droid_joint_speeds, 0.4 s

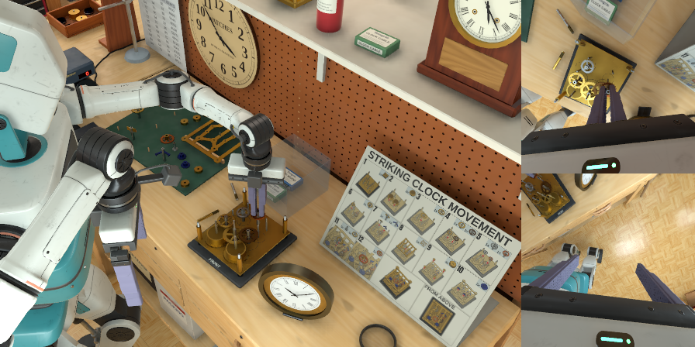R joints 158 55 -113 109 -43 110 -125, 301 -265 412, 0 0 -100, 0 -100 0, 128. L joints 86 16 -78 73 -97 99 -49, 538 78 142, 0 0 -100, 97 -24 0, 8. Torso joints 351. Base. Camera 465 -866 1199, 6 71 -70, 100 -10 -1

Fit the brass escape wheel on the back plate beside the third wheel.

[0.00, 0.00, 0.00, 0.00, 0.00, 0.00, 0.00, 0.00, -0.03, 0.00, -0.02, 0.01, -0.02, -0.03, 0.00, 1.00, 0.000, 0.000, 0.000, 0.000]
